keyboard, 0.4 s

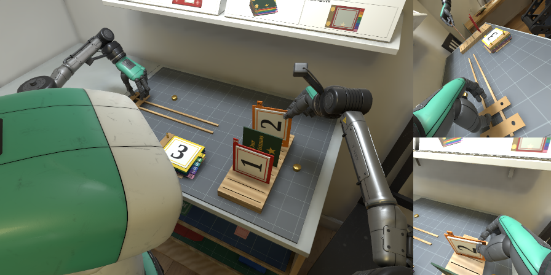R 190 482 553, -47 84 27, 48 -1 88, 0, tips 15 40 124, 17 55 125, 6 45 64, -10 43 56, -22 42 51. L -299 608 846, 0 100 0, -88 0 48, 34, tips 15 -23 124, 23 -72 126, 6 -71 125, -10 -40 66, -22 -39 59. Base. Camera 667, -4 71 70, 100 6 0

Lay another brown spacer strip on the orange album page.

R> a9 r29 w2 e3 j3 L> d1 f17 w1 e1
